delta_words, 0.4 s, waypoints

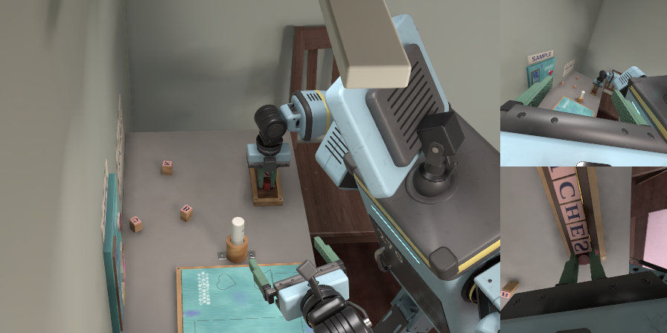R 109 1495 1580, 0 100 -1, 100 0 10, 20. L 107 1021 898, -36 18 92, 92 -8 38, 110. Base. Camera 1550, 3 67 74, 100 -4 0

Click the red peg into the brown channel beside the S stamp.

R down 3 open 14 L down 1 near 1 B500500500
